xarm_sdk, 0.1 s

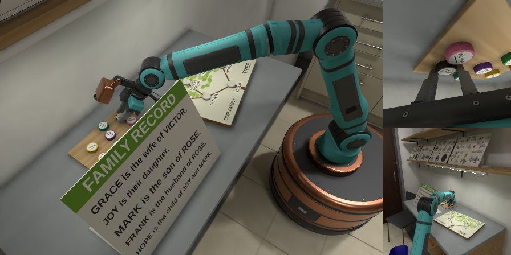R 1039 57 28, 63 12 -77, -19 98 0, 37. Base. Camera 782 695 763, 0 -61 -79, -100 3 -2
arm.set_servo_cartesian([1039.4, 56.5, 28.0, -179.9, 40.0, -168.7])
arm.set_gripper_position(285)
base.move(0.0, 0.0, 0.0)

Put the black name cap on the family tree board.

arm.set_servo_cartesian([1039.6, 56.2, 36.4, -180.2, 39.9, -168.9])
arm.set_gripper_position(0)
base.move(0.1, -0.4, 0.0)
